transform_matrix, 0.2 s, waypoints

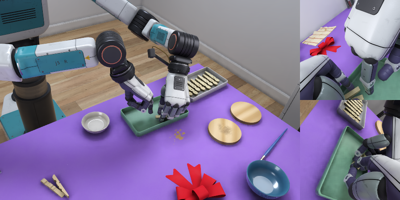R 609 127 799, 8 -27 -96, 38 90 -23, 0, tips 33 78 94, 29 110 115, 5 29 74, -8 26 69, -19 28 64. L 647 210 781, -13 -20 -97, -86 50 2, 3, tips 15 -32 122, 16 -63 122, 7 -36 87, -8 -31 79, -18 -32 70. Camera 1066 -221 1357, -56 51 -66, 61 79 9
right matrix: -0.922 0.378 0.080 0.609 0.344 0.898 -0.275 0.127 -0.176 -0.226 -0.958 0.799; gripper: 0.000; thumb: 0.033 0.078 0.094; index: 0.029 0.110 0.115; middle: 0.005 0.029 0.074; ring: -0.008 0.026 0.069; little: -0.019 0.028 0.064
left matrix: -0.484 -0.865 -0.135 0.647 -0.842 0.502 -0.198 0.210 0.239 0.018 -0.971 0.781; gripper: 0.003; thumb: 0.015 -0.032 0.122; index: 0.016 -0.063 0.122; middle: 0.007 -0.036 0.087; ring: -0.008 -0.031 0.079; little: -0.018 -0.032 0.070

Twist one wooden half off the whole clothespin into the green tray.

right thumb: 0.032 0.078 0.094; middle: 0.005 0.028 0.075; ring: -0.009 0.026 0.069; little: -0.018 0.028 0.065
left matrix: -0.483 -0.865 -0.135 0.647 -0.842 0.501 -0.198 0.211 0.239 0.018 -0.971 0.781; index: 0.016 -0.063 0.123; middle: 0.007 -0.037 0.087; ring: -0.008 -0.031 0.078; little: -0.017 -0.033 0.070
